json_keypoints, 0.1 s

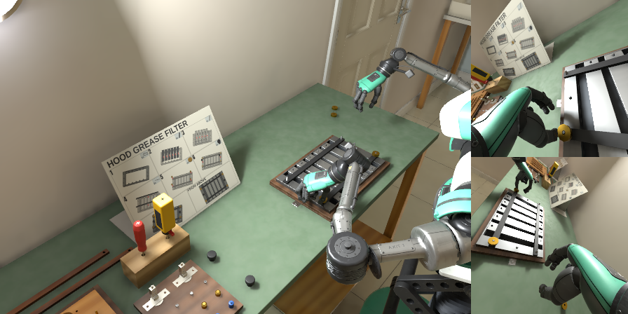R 469 -402 153, 0 -2 -100, 63 78 -1, 37, tips 15 21 124, 24 73 126, 7 73 125, -10 40 66, -21 39 60. L 483 89 55, 0 -1 -100, -96 -27 0, 35, tips 11 -21 124, 24 -71 126, 7 -71 125, -10 -40 66, -21 -39 60. Base. Camera 227 1053 991, 39 -68 -62, -87 -50 1
{"right": {"points": [468.9, -399.9, 272.7, 451.4, -424.0, 153.0, 487.0, -379.6, 152.4], "thumb": [14.6, 21.0, 124.0], "index": [24.0, 73.1, 125.7], "middle": [6.6, 72.6, 125.0], "ring": [-9.8, 40.2, 65.9], "little": [-21.1, 39.4, 59.6]}, "left": {"points": [483.2, 90.0, 175.2, 456.8, 81.8, 55.3, 509.9, 96.8, 55.2], "thumb": [11.5, -20.6, 124.4], "index": [24.1, -71.0, 125.6], "middle": [6.7, -70.6, 125.4], "ring": [-10.1, -39.9, 66.2], "little": [-21.2, -38.8, 59.8]}, "base": [0.0, 0.0, 0.000]}

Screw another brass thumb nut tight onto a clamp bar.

{"right": {"points": [469.4, -400.8, 272.0, 451.8, -424.8, 152.3, 487.4, -380.4, 151.7], "thumb": [14.8, 20.9, 124.0], "middle": [6.6, 72.7, 124.9], "ring": [-9.8, 40.2, 65.8], "little": [-21.7, 39.2, 58.9]}, "left": {"points": [492.8, 74.9, 176.0, 469.4, 67.3, 56.0, 517.3, 80.9, 56.1], "thumb": [15.3, -26.4, 123.9], "ring": [-10.1, -39.8, 66.2], "little": [-20.9, -38.8, 59.8]}, "base": [0.1, -0.1, 0.000]}
